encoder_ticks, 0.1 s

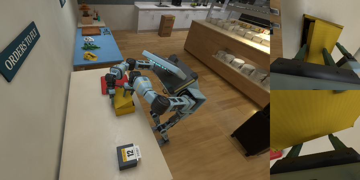R joints 133 11 -93 59 -75 81 47, 646 -24 75, 7 24 -97, -4 97 24, 88. L joints 144 15 -91 97 -85 90 -8, 513 12 135, 28 0 -96, 96 1 28, 53. Torso joints 319. Base. Camera 712 734 893, -25 -69 -68, -95 30 5
3561,2170,991,2720,1199,2968,2579,88,3690,2224,1014,3153,1083,3071,1961,53,319,0,0,2048

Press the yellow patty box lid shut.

3561,2170,991,2722,1201,2968,2582,88,3704,2233,984,3226,1020,3037,2023,60,318,0,0,2048
